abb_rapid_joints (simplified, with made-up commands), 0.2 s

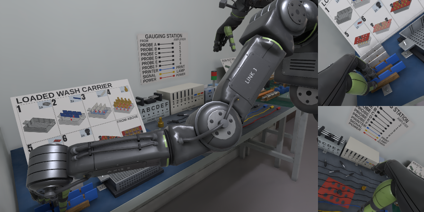R joints 111 11 -86 107 -105 95 -86, 424 51 363, 0 0 -100, 100 0 0, 96, tips 15 -12 123, 21 106 124, 4 106 125, -13 107 122, -28 104 102. L joints -21 46 76 48 74 -71 -72, 148 774 36, 15 4 -99, -95 -26 -15, 1, tips 15 -39 125, 24 -54 126, 6 -54 126, -10 -40 66, -22 -39 60. Torso joints 471. Base. Camera -326 694 394, 89 -36 -29, -40 -92 -6
T_ROB_R: MoveAbsJ [110.8,10.9,-85.8,106.6,-105.0,95.4,-85.6], v10, fine, tool0;
T_ROB_R: g_MoveTo 96.0;
T_ROB_R: Set_thumb [15.0,-12.0,123.1];
T_ROB_R: Set_index [21.1,105.6,124.2];
T_ROB_R: Set_middle [4.0,106.3,125.3];
T_ROB_R: Set_ring [-12.5,106.7,121.6];
T_ROB_R: Set_little [-28.1,104.4,102.2];
T_ROB_L: MoveAbsJ [-21.0,46.1,76.2,47.9,73.7,-71.1,-72.3], v10, fine, tool0;
T_ROB_L: g_MoveTo 0.8;
T_ROB_L: Set_thumb [14.7,-38.6,125.0];
T_ROB_L: Set_index [23.7,-54.4,126.1];
T_ROB_L: Set_middle [6.1,-54.5,126.0];
T_ROB_L: Set_ring [-10.0,-40.0,66.5];
T_ROB_L: Set_little [-21.6,-38.9,59.9];
Set_torso [471.5];
Set_base [0.0,0.0,0.0];

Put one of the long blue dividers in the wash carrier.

T_ROB_L: MoveAbsJ [-21.0,46.1,76.2,47.8,73.7,-71.1,-72.3], v10, fine, tool0;
T_ROB_L: g_MoveTo 0.2;
T_ROB_L: Set_thumb [15.7,-46.1,122.0];
T_ROB_L: Set_index [23.2,-50.9,124.2];
T_ROB_L: Set_middle [6.1,-52.0,124.0];
T_ROB_L: Set_ring [-10.0,-40.0,64.5];
T_ROB_L: Set_little [-20.6,-38.9,57.9];
Set_base [-0.1,0.0,0.0];
